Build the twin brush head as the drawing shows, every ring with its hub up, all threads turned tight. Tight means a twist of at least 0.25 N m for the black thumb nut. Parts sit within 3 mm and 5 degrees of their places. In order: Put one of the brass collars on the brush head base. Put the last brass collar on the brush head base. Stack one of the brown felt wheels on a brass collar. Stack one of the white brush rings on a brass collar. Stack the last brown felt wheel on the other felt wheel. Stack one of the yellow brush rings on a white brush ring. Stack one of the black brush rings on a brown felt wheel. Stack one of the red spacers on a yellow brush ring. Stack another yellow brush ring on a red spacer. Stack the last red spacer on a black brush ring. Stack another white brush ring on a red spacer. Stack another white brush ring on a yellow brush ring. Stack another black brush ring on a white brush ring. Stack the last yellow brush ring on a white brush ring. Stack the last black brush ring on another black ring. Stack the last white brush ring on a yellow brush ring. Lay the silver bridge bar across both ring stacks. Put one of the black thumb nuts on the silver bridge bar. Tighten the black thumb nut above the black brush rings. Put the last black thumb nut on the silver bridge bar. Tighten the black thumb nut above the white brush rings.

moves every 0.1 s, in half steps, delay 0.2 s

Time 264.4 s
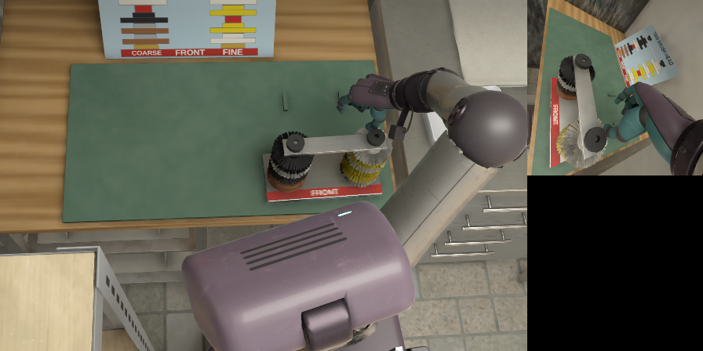C567 R578800411500600500416500554030t514519624i514585625m507543574r490540567l479539560e589681344

R488500441t503489501e498484469
R461500454t506492501e490486476
R445500481t509497501e487492492
R442500510t510502501e486498507
R457500536t508507501e493508523
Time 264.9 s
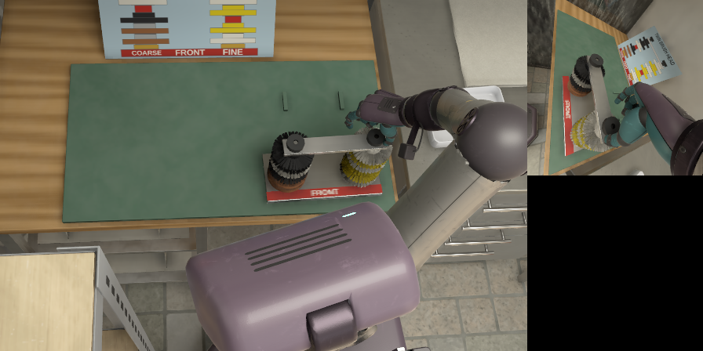C567 R578800402500600501416500554051t510499624i514585625m507543574r490540567l479539560e589679339

R480500553t503511501e500516532
R513500555t499513501e509520533
R541500545t494511500e517520526
R559502518t492504500e520514510
R564502488t490497500e521508495
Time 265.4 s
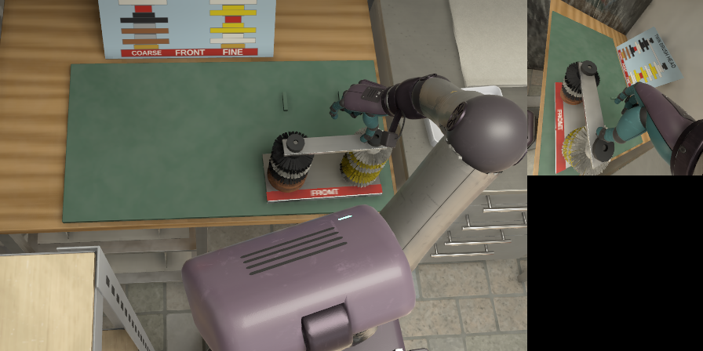C567 R574800410500600500416500554035t526515624i514585625m507543574r490540567l479539560e588681344

R548502460t489490500e514498480
R526504440t491483500e507490470
R491504437t498480501e496486472
R463502449t504484501
R445500481t508492501
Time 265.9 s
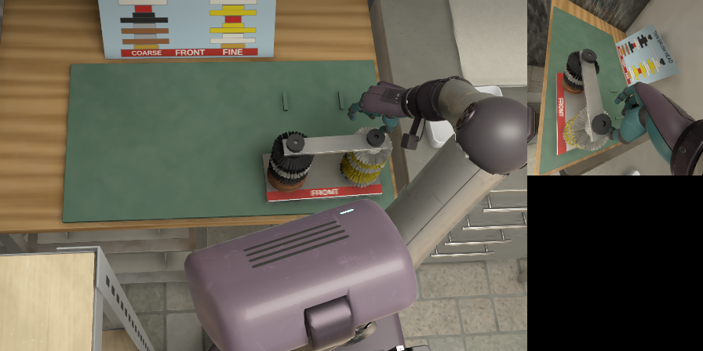C567 R583801406500600501416500554037t505513623i514585625m507543574r490540567l479539560e591681341

R442500510t510498501
R456500537t509504501
R479500554t504509501
R511500556t499512501
R541502545t494512500
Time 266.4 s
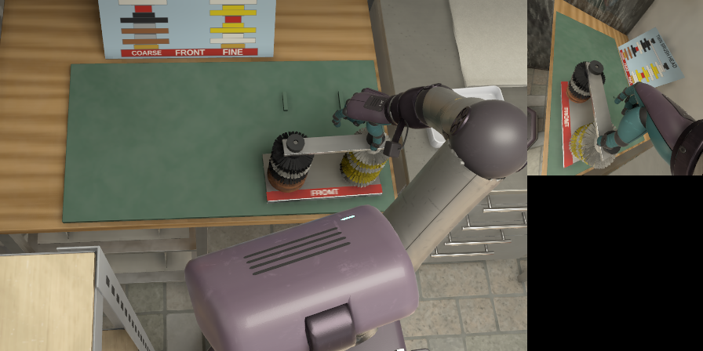C567 R573801404500600500416500554053t522496624i514585625m507543574r490540567l479539560e588679340

R560502521t489510500e527516510
R566504494t485501500e528510495
R551504463t487491501e520500478
R533504442t487483501e509492471
R522504442t493477501e506492475
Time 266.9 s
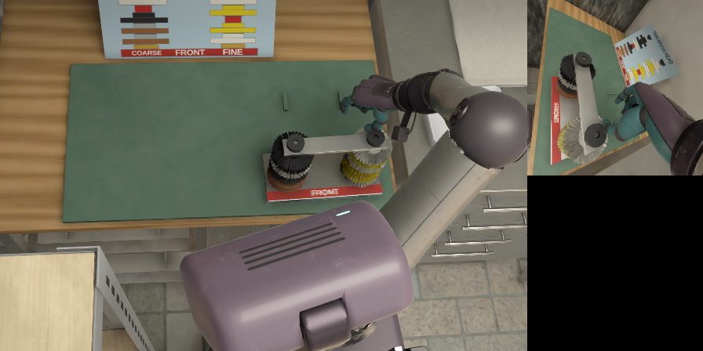C567 R580800411500600500416500554023t519527622i514585625m507543574r490540567l479539560e590682344

R518502454t500477501e507494483
Rt504487500e506498492
Rt507499501
Rt507505501
Rt505507501
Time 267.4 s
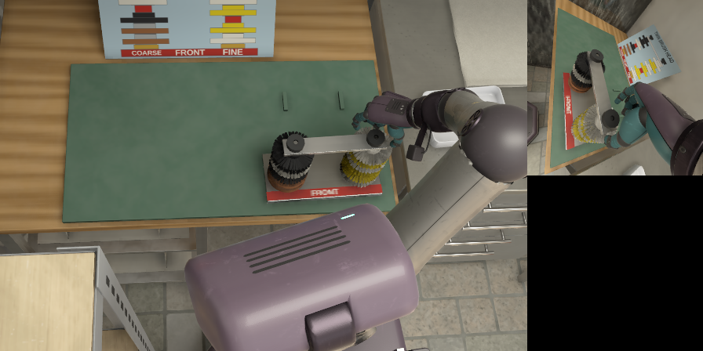C567 R584801402500600501416500554048t509501623i514585625m507543574r490540567l479539560e592680339

hold
hold
Rt501501500
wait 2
R496500499
R482500496
R458500489
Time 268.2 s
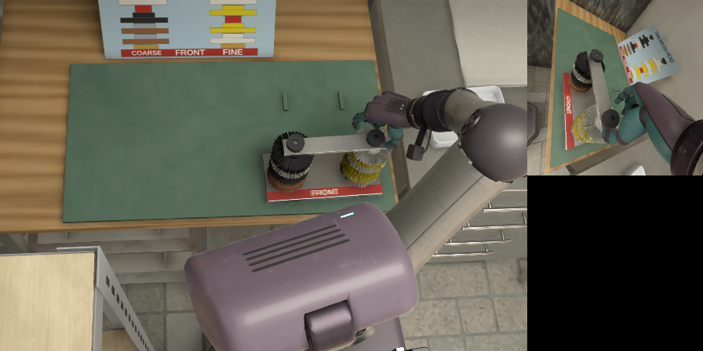C567 R584801402500600500416500554041t515508624i514585625m507543574r490540567l479539560e591680339

R442498492
R437498507
R447498529t500504501
R466500550t499508501
R498500556t497509501
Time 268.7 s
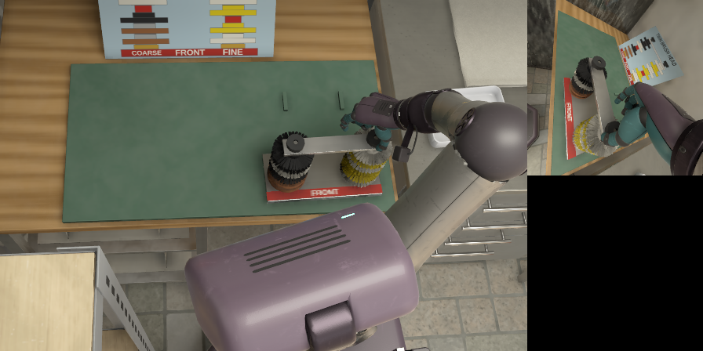C567 R577801402500600500416500554047t516502624i514585625m507543574r490540567l479539560e589679339

R530500551t494507500e516522528
R553500530t492502500e524518515
R562502502t492497500e525512500
R554502473500500500500t493493500e518502485
R534502446t496490499e510492473
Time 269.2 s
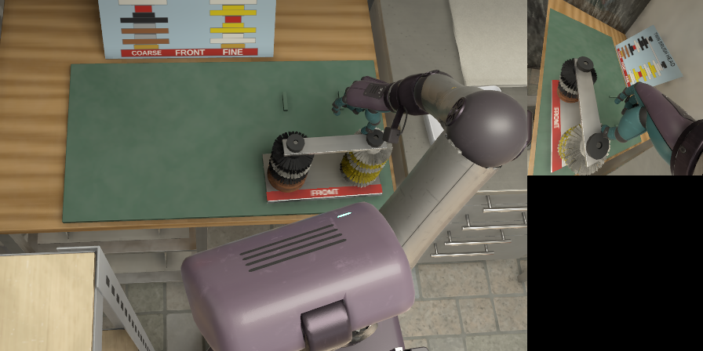C567 R575801411500600500416500554033t518517625i514585625m507543574r490540567l479539560e589681345

R504500437t500489500e500486468
R473500442t505490500
R451500464t508495500
R437500494t511500501
R443500524t511504501
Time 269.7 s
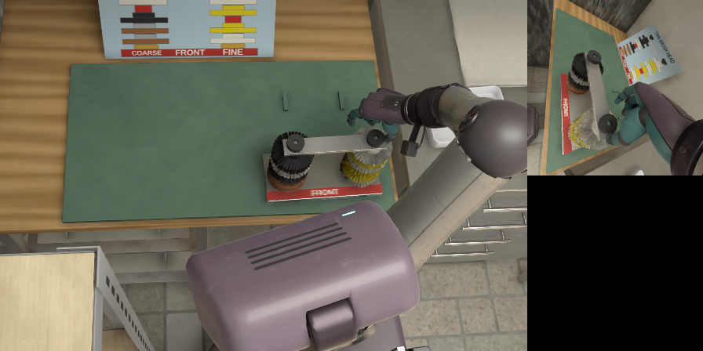C567 R581801403500600500416500554045t505505623i514585625m507543574r490540567l479539560e590680340

R460500550t509509501
R491500560t503513501
R530500557t499510500
R556500533t493507500e522518516
R569500504e527512499
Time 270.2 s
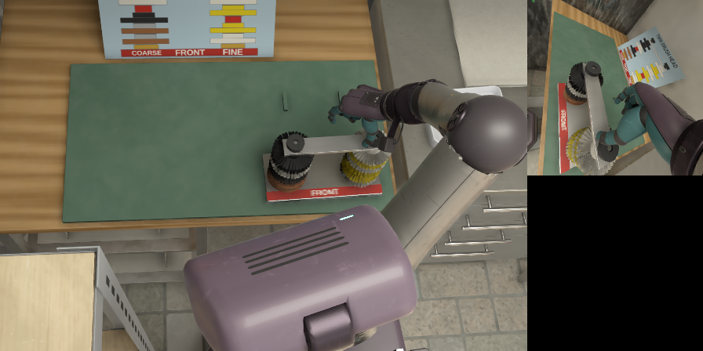C567 R572802407500600500416500554044t525505624i515585625m507543574r490540567l479539560e588680343

R559500469t492495500e523502481
R542502443t491486501e513490470
R528502435t498490501i500495500e506488468
R530502439e505490473
R529502454t510499503i500488500e509496482
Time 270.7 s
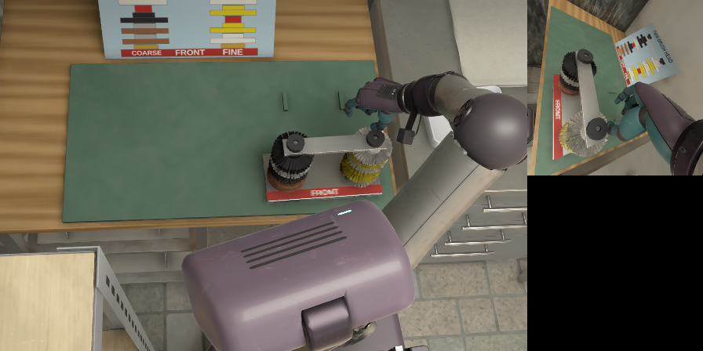C567 R581801409500600500416500554022t510528622i515585625m507543574r490540567l479539560e591682343

Rt511497504i501488500
Rt510496504i500487500
Ri500497500
Rt511500502i501491498m500500499r500501498l500500499
R501504485t512510498i503481494m500500497r500500497l500500497
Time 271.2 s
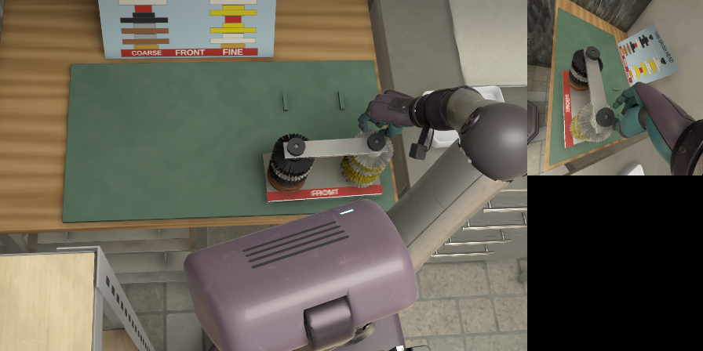C567 R586801403500600501416500554004t505538621i515570626m507543574r490540567l479539560e591680339

Rt513516494i504475491m500500497r500500497
Rt513511497i503484495m500500497r500500497l501500497
R497502486498514501500t511502501i501492498m500500497r500500497
R495502487498538501500t511500502i500495499m500500497r500500497l501501498
R495502487498560501500t511498502i500496499m500500497r500500497l500500498
